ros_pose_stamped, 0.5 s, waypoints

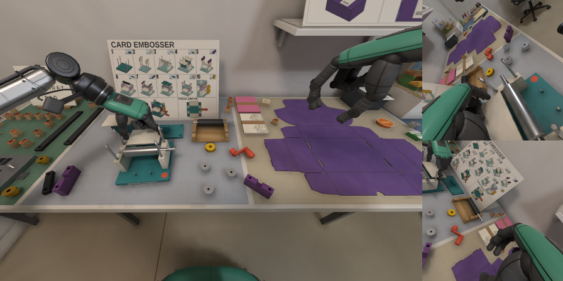R 429 -228 233, 0 0 -100, 87 49 0, 36, tips 15 21 124, 24 72 125, 6 72 125, -10 41 66, -21 39 60. L 516 208 77, 1 -1 -100, -9 100 -1, 70, tips 15 11 123, 15 -104 124, 6 -44 74, -10 -40 66, -21 -40 59. Base. Head 0 32. Camera 199 0 386, 69 0 -72, 0 -100 0
right_pose: {position: {x: 0.4294, y: -0.2279, z: 0.2326}, orientation: {x: -0.507, y: -0.862, z: -0.001, w: 0.000}}
right_gripper: {position: 0.0364}
right_thumb: {thumb_x: 0.0153, thumb_y: 0.0210, thumb_z: 0.1242}
right_index: {index_x: 0.0239, index_y: 0.0724, index_z: 0.1251}
right_middle: {middle_x: 0.0059, middle_y: 0.0724, middle_z: 0.1253}
right_ring: {ring_x: -0.0098, ring_y: 0.0406, ring_z: 0.0658}
right_little: {little_x: -0.0210, little_y: 0.0391, little_z: 0.0599}
left_pose: {position: {x: 0.5163, y: 0.2080, z: 0.0770}, orientation: {x: -0.045, y: 0.999, z: -0.005, w: 0.005}}
left_gripper: {position: 0.0696}
left_thumb: {thumb_x: 0.0153, thumb_y: 0.0106, thumb_z: 0.1232}
left_index: {index_x: 0.0148, index_y: -0.1044, index_z: 0.1241}
left_middle: {middle_x: 0.0063, middle_y: -0.0436, middle_z: 0.0743}
left_ring: {ring_x: -0.0100, ring_y: -0.0404, ring_z: 0.0657}
left_little: {little_x: -0.0215, little_y: -0.0396, little_z: 0.0589}
base: {forward: 0.0000, left: 0.0000, turn_left: 0.000}
head: {pan: -0.001, tilt: 0.553}

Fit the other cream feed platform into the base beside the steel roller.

right_thumb: {thumb_x: 0.0154, thumb_y: 0.0210, thumb_z: 0.1242}
right_index: {index_x: 0.0238, index_y: 0.0724, index_z: 0.1251}
right_middle: {middle_x: 0.0059, middle_y: 0.0724, middle_z: 0.1252}
right_ring: {ring_x: -0.0099, ring_y: 0.0401, ring_z: 0.0650}
right_little: {little_x: -0.0207, little_y: 0.0392, little_z: 0.0601}
left_pose: {position: {x: 0.5167, y: 0.2081, z: 0.1127}, orientation: {x: -0.045, y: 0.999, z: -0.005, w: 0.005}}
left_gripper: {position: 0.0693}
left_thumb: {thumb_x: 0.0155, thumb_y: 0.0104, thumb_z: 0.1233}
left_index: {index_x: 0.0148, index_y: -0.1050, index_z: 0.1235}
left_middle: {middle_x: 0.0063, middle_y: -0.0436, middle_z: 0.0744}
left_ring: {ring_x: -0.0100, ring_y: -0.0405, ring_z: 0.0654}
left_little: {little_x: -0.0214, little_y: -0.0386, little_z: 0.0599}
head: {pan: 0.001, tilt: 0.553}
